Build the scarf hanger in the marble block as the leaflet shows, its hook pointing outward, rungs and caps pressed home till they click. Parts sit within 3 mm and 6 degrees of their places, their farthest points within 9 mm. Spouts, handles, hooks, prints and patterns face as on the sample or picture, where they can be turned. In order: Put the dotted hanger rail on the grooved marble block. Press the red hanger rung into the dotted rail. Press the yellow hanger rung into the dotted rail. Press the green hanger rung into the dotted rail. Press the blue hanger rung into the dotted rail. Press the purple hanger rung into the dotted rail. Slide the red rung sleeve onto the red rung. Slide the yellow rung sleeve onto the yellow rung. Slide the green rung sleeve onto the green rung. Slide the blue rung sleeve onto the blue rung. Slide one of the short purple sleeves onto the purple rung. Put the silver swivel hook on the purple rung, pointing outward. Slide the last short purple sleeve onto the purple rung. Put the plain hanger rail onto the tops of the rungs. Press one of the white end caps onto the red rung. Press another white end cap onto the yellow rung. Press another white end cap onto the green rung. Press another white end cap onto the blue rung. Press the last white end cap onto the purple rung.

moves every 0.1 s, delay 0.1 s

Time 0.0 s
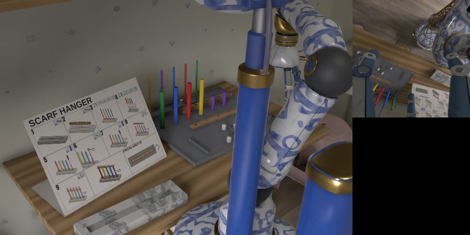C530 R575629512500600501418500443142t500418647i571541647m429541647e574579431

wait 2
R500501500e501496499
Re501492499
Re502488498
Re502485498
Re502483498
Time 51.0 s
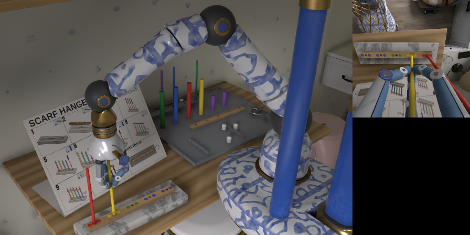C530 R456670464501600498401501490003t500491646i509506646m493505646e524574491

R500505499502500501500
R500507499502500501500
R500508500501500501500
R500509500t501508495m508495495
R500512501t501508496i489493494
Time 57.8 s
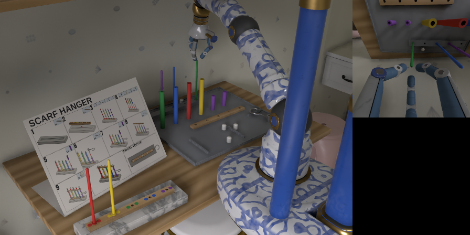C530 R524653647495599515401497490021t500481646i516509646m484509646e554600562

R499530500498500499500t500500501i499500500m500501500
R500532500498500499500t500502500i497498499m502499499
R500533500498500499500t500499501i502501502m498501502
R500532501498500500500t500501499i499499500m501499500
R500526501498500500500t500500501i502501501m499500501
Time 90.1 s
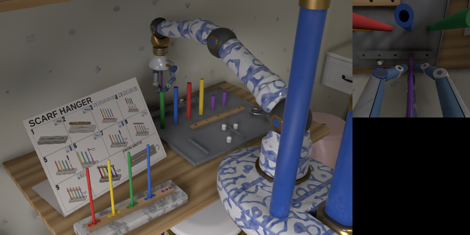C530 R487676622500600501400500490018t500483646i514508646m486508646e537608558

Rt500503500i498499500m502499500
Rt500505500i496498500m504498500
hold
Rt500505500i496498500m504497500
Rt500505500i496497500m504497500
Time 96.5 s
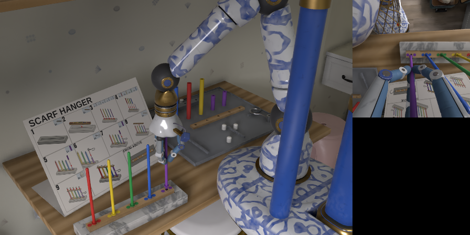C530 R492670490499600500401499490003t500491646i509505647m492504646e556557499

Rt501509495
Rt501509495i489492492
hold
hold
R500499500
R500497500t501507497i492493495m504498498
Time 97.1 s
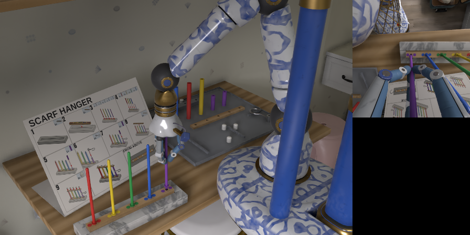C530 R492670490499600500401499490003t500491646i509505646m493503646e556557499

R501496500t501507497
R501495500t501507497
Rt501507497i491493495
hold
hold
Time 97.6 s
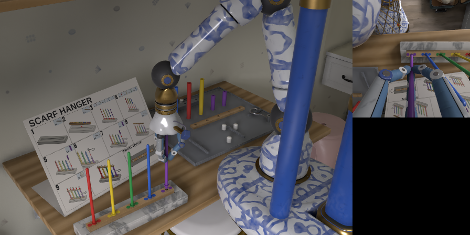C530 R493668490499600500401499490003t500490647i509505647m492504646e558557499

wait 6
R500500500
R500502500501500499500
R500503500
R499504500
R500504500
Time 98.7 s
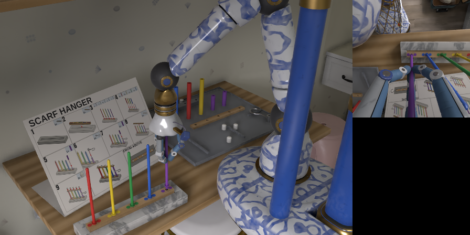C530 R492669490500600501401500490003t500490647i509505647m492504646e556557499

R500504500
hold
hold
hold
R500501500
R500503500
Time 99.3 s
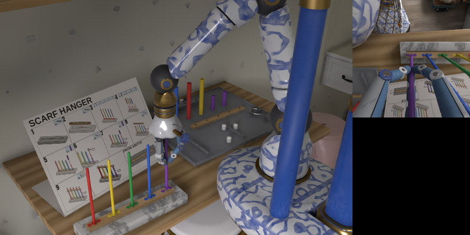C530 R492670490500600501401500490003t500490647i509505647m492504646e555558500

R500505500
R500507500500500501500
R501508500
R501509500t501508496
R500512500t501508496m506497497
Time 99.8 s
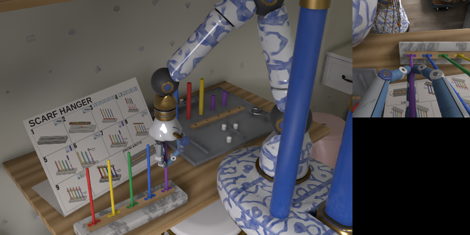C530 R492673490499600501401499490003t500491646i509505646m492504646e554558501

R500514500t501509496i490492494m508496496
R500513500t501509496m510496495
R500512500t500508496i489494494m512495493
R499513500
R499514501
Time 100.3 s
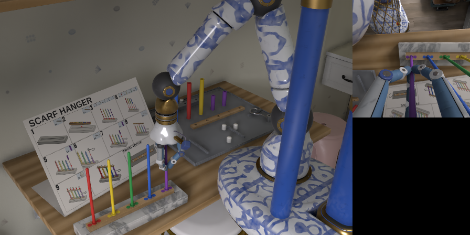C530 R492676490498600501401498490002t500492646i509504646m491504646e552559501

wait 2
R499513501t500504498i494497497m506497497
R499511501t500501500i499500500m501500500
R499507501t500499500i501500500m499501500
R500501500t500499500i501501500m499501500
R500493500t500498500i502501500m498501500
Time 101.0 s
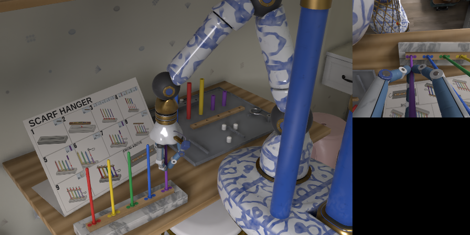C530 R492675490499600501401499490006t500489647i510505646m490504646e553559501

R500482500t500498500i502502500m498501500
R500468500t500491500i507505500m493505500
R500457500i506504500m494505500
R500451501
R500450503t500498500i501501500m498502500
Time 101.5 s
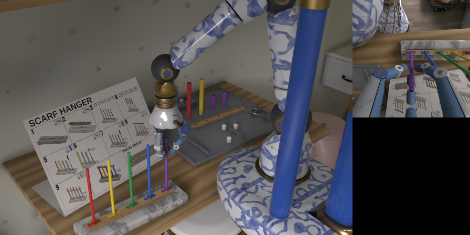C530 R492658490499600501401499490022t500481647i517509646m484509646e564555495

R502457512t500495500i505503500m495503500
R504467524
R506481538
R507493548
R508502554
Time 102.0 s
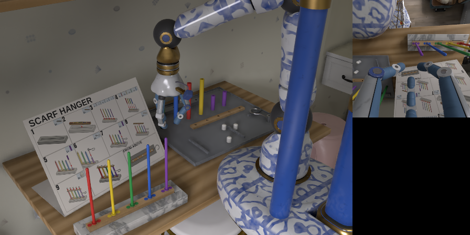C530 R495643505499600500401499490032t500476647i521512646m479512646e571554491

R509505556
R509507555
R509507555
R508508555
R508508555
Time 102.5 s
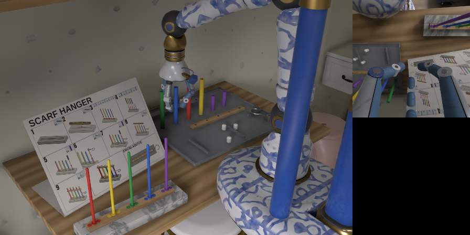C530 R500647534500600500401499490033t500476647i521512646m479512646e567555499

R508508555
R509508554
R509508554
R508508555
R508508555
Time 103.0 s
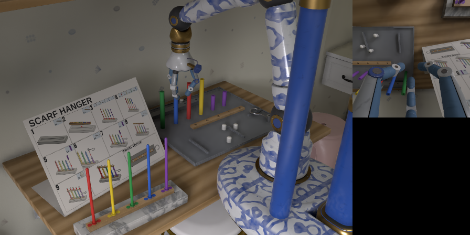C530 R505651563500600500401500490033t500476647i521512646m479512646e562559514

R508508555
R508508554
R508509554
R508510555
R509510554
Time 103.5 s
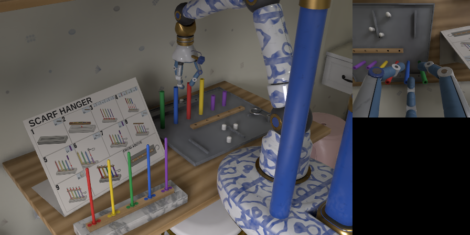C530 R510655592500600500401500490033t500476647i521512646m479512646e558567532

R509511552
R508511547
R506509535
R504506521
R501503509
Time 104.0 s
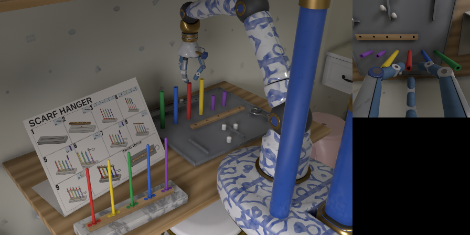C530 R514660613500600500400500490033t500476647i521512646m479512646e556578546

R500501503
hold
hold
hold
R499503500
R499508500t500503500i498499500m502499500
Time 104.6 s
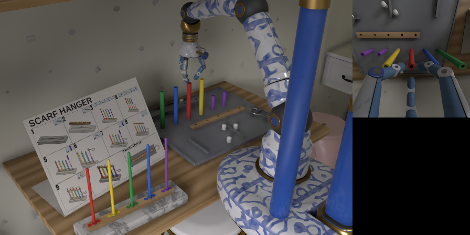C530 R514661614500600501400500490033t500476647i521512646m479512646e556579546

R500516500t500502499
R500523500t500505498i494497498m506497498
R500528500t500500501i500501500m500501500
R500531499t500502500i497499499m503499499
R500527500t500499501i501501501m499501501
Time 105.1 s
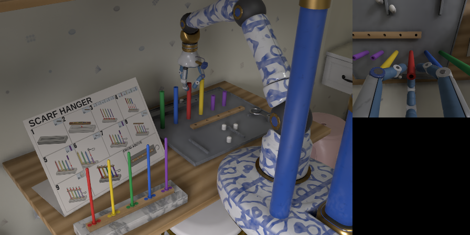C530 R514673614500600501401500490027t500479646i518511646m482511646e554582549

R500522500t500502499i498499500m502498500
R500513500t500499500i501500501m499500501
R500507500
hold
hold
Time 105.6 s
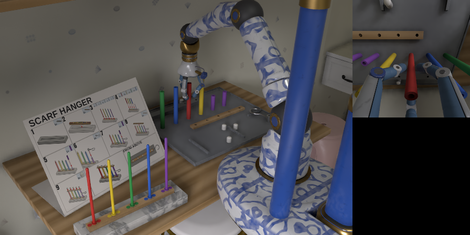C530 R514680614500600501401500490026t500479646i518510646m482510646e554584551

Rt500502500i498499500m502499500
Rt500504500i496498500m504498500
hold
Rt500504500i496498500m504498500
Rt500504500i496498500m504498500
Rt500504500i496498500m504498500
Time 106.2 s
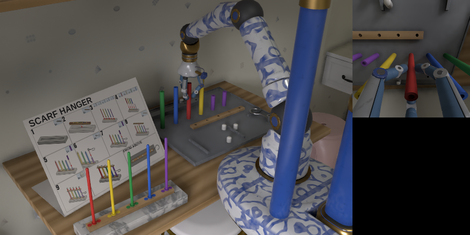C530 R514680614500600501401500490016t500484646i514508647m486508646e554584551

Rt500504500i496497500m504498500
Rt500501500i498498499m502499499
Rt500504498i494496496m506496496
Rt500507496i490494494m510494494
Rt500509496i489494494m511494494
Rt500508496m510495495
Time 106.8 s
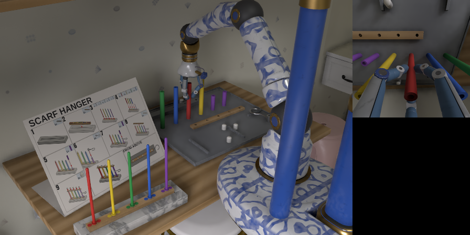C530 R514680614500600501401500490013t500485646i512507646m488507646e554584551

hold
hold
R500495500i490493494
R500489499
R500480497
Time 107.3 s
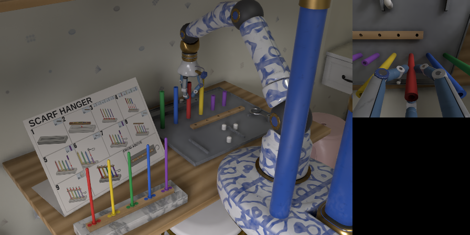C530 R514678614500600501401500490012t500485646i512507646m488507646e554583550

R499473494
R496468484501500500500
R493467472
R490471461
R487476455500501501500
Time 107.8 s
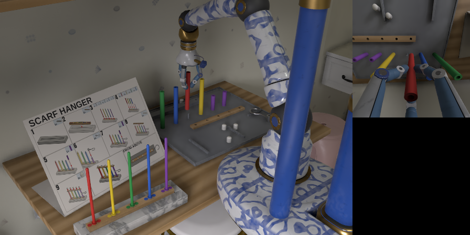C530 R511663603500600502400500490012t500485646i512507646m489507646e556573539

R484480451
R482483450500500501500
R480485449
R480487449500500500500
R480487450501500500500
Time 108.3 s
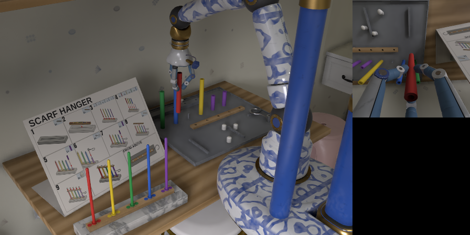C530 R501654577498600504400498491012t500485646i512507646m489507646e557563522

R479487450
R479487450500500501500
R479488450
R479487450500500501500
R480487451
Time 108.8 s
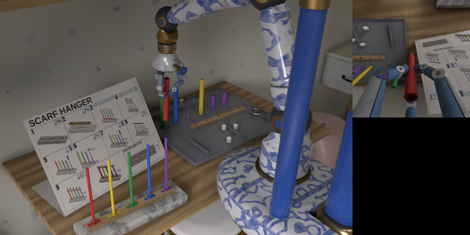C530 R490647550497600506400497491012t500485646i512507646m489507646e559558509

R480488450500499501500m509494495
R479488450
R479488450500500501500
R479487451
R479487451500500501500
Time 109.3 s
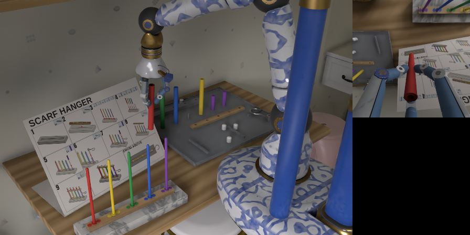C530 R479641524495600507401496490012t500485646i512507646m488506646e558557502

R479487450
R479487450501500501500
R479487450
R479487451
R478486452
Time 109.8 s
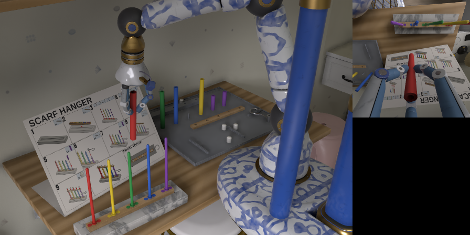C530 R467634498494600508401495490012t500485646i512507646m488506646e551559499

R478484452
R477483452499499500500
R476482453498499500500
R474482455498500499500
R473482456497500498500
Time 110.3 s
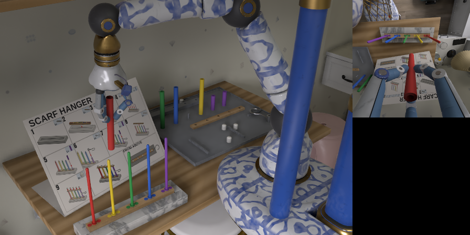C530 R455625473495600506401496490012t500485646i512507646m488506646e535566494

R473485457496500498500
R477493462497500498500
R483501471497499498500t500508496i491493495
R490505483
R495506493499500500500
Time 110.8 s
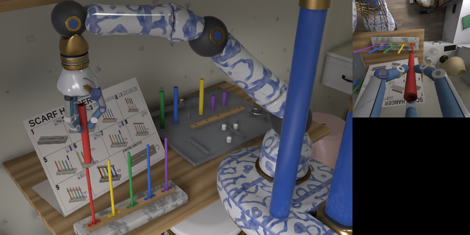C530 R444622455499600501401499490012t500485646i512507646m488506646e518580484

hold
hold
R500500501
hold
hold
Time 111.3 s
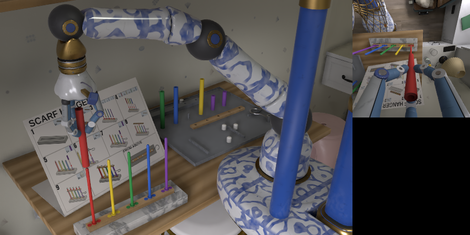C530 R444623455499600501400499490012t500485646i512507646m488506646e518580483

hold
R500500500
R500501500
R501503500
R501504501
R500505501
R500505501
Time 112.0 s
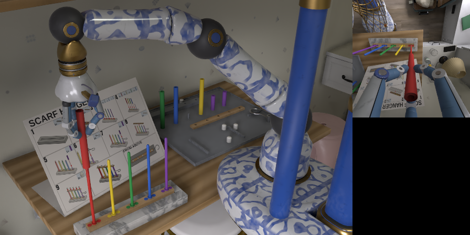C530 R444625455499600501400499490012t500485646i512507646m488506646e518580484

R500505501
R500503501
R500502500
hold
hold
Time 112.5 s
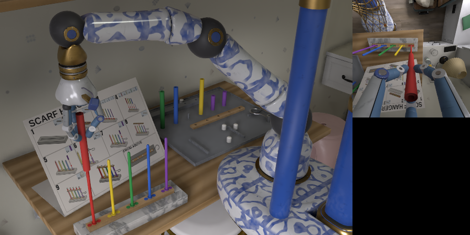C530 R444627455499600501400499490012t500485646i512507646m488506646e518580485

hold
R500506500
R501513500
R501524500
R500534501
R500541501
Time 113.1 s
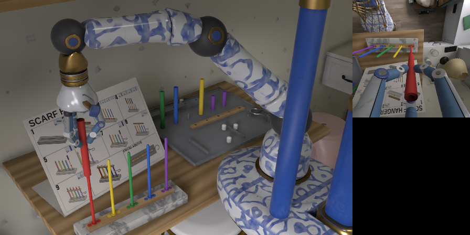C530 R444634455499600501401499490012t500485646i512507646m488506646e519579486

R500542500e496504508
R500543500e494506507
R500543501500500500500
R501542500
R500540500
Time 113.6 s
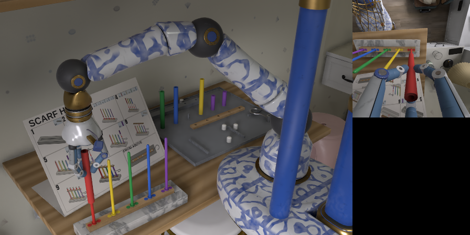C530 R443657455499600501401499490012t500485646i513507646m488506646e516582489

R500533501
R500524500
R501514500
R500506500t500507497i493495497m506496497
R500502501t500502499i498498499m502499499
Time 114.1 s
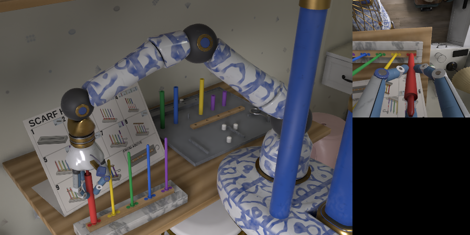C530 R443671455499600501401499490012t500485646i513507646m488506646e513585489

Rt500499500i501500500m499500500
Rt500498500i501501500m499501500
R500500500t500498500i502501500m498501500
Rt500498500m498501500
Rt500496500i503502500m497502500
Rt500497500i503502500m496502500
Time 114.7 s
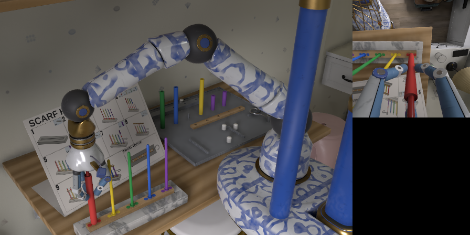C530 R443671455499600501401499490019t500482646i515509647m486508646e513585489

hold
Rm497502500
hold
hold
R500497500t500496500i504502500m497502500
R500492500
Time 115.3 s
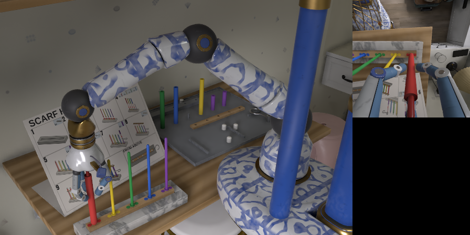C530 R443671455499600501401499490025t500480646i518510647m482510646e514585489

R500480500i503502500
R500467500
R501455500
R502450501
R505452508
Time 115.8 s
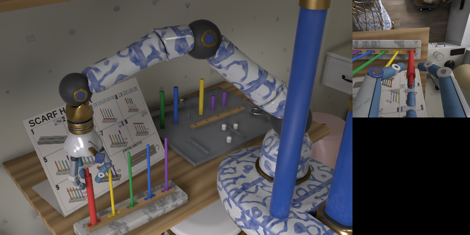C530 R444655455499600501401499490033t500476646i521512647m479512646e518580489

R509459518
R516471532
R522482543
R526489549501500500500
R527493551
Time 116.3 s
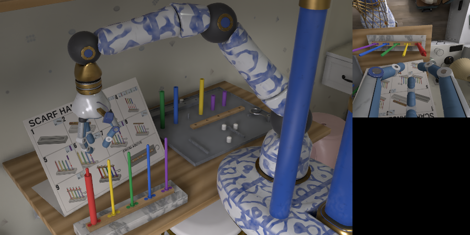C530 R451639470498600501401499490033t500476646i521512647m479512646e531569497

R527496551
R527497552
R527497551
R526497551501500500500
R526497551
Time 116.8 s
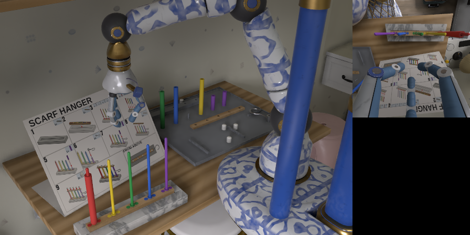C530 R466637497498600502401498490033t500476646i521512647m479512646e548560502

R526497551
R527499551
R527501552501500500500
R526504551
R526507551
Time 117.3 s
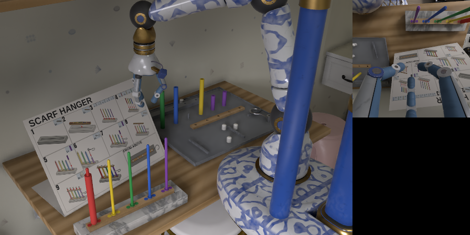C530 R480637524497600502401498489033t500476646i521512647m479512646e559557503

R525509550
R525511550
R525512550501500500500
R525513551
R525513551
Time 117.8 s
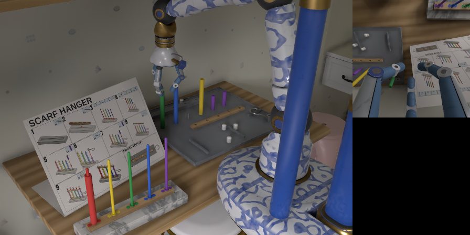C530 R494642551497600503401498489033t500476646i521512647m479512646e562558509

R524513551
R524512551
R523511551
R523512551
R523512552500500499500e500513532
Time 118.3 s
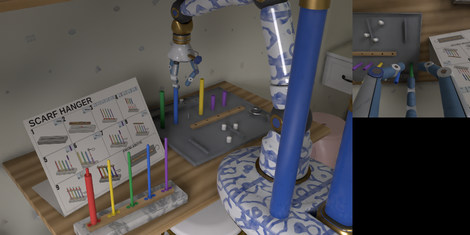C530 R507649578498600503401498489033t500476646i521512647m479512646e561562521

R523512552e501515534
R523512551
R523512551500501499500
R522512551
R521513550
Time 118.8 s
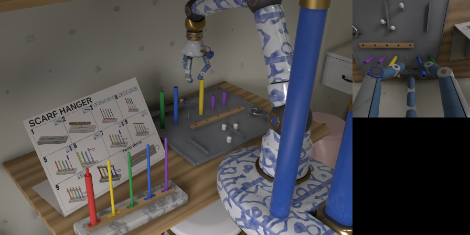C530 R519655605499600501401500490033t500476646i521512647m479512646e561572540

R520513546
R515510534500500500500
R508507521
R504503510
hold
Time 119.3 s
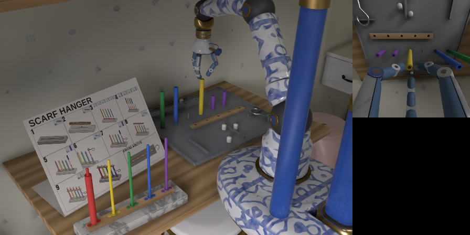C530 R527661623500600500400500490033t500476646i521512647m479512646e562581551

hold
hold
hold
R500503500
R500507500t500502500i497498500m502499500
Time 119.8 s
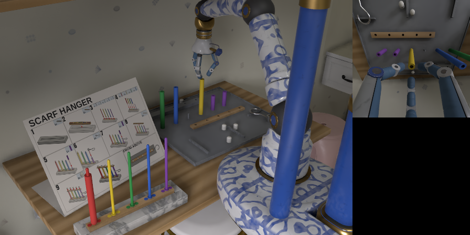C530 R528661623500600501400500490033t500476646i521512647m479512646e562581551

R500515500i497498499
R500523499500500499500t500505498i493496497m507496497
R500529499t500500501i499500500m501500500
R500531500t500503499i496498499m503498499
R500527500t500499501i502501502m498501502
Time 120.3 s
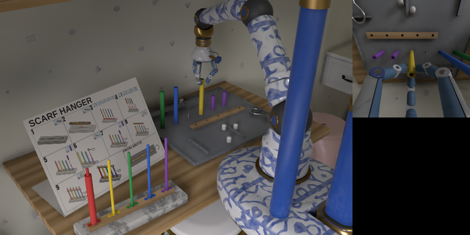C530 R528672623501600501401501490024t500479646i517510645m483510645e561585554

R500521500i502501501
R500512500
R500506500
R500502500
hold
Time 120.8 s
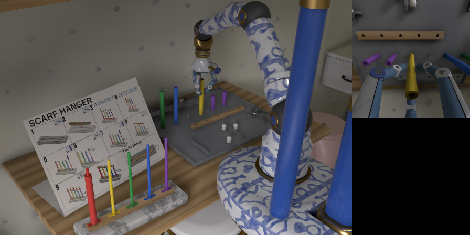C530 R527680623500600501400501490027t500478646i519511647m482511647e560587555

Rt500502500i497498500m503498500
Rt500504500i496497500m505497500
Rt500505500i496497500
Rt500505500i495497500m505497500
Rt500504500i495498500m505497500
